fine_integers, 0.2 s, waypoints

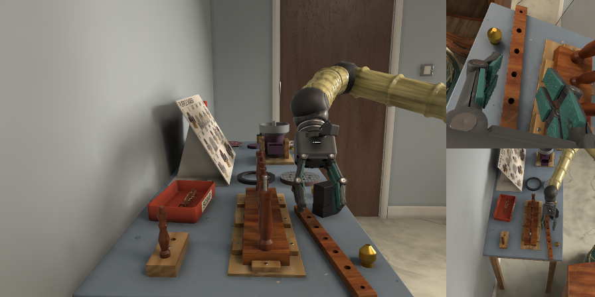R 617 -7 80, 2 65 -76, 100 -1 1, 60. Camera 759 612 321, 7 -98 -21, -100 -7 -3
61687,-660,8045,-18231,-18118,-6827,5991

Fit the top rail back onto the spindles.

61593,-623,7023,-17051,-18981,-6402,5989
